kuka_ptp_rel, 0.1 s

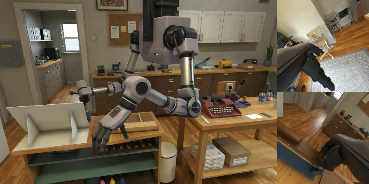R joints 11 8 78 -28 -98 103, 428 -441 968, 1 0 -100, -29 -96 0, 19, tips 15 29 124, 22 62 126, 5 63 125, -12 43 56, -28 41 51. L joints 6 21 119 18 -86 10, 488 350 1126, 0 0 -100, -100 0 0, 96, tips 15 12 123, 26 -105 124, 5 -106 125, -16 -106 122, -40 -102 103. Torso joints 666. Base. Camera 666 854 1478, -48 -83 -30, -86 50 -1

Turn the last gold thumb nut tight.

R: PTP_REL {A1 1.18, A2 0.11, A3 -1.63, A4 1.03, A5 -1.67, A6 3.75}
R: GRIP(6.2)
R: SET_thumb({thumb_x -1.2, thumb_y -6.1, thumb_z 1.6})
R: SET_index({index_x 0.0, index_y 3.7, index_z 1.1})
R: SET_middle({middle_x 0.0, middle_y 3.5, middle_z 1.0})
L: PTP_REL {A1 -0.09, A2 0.07, A3 0.08, A4 0.04, A5 0.00, A6 0.05}
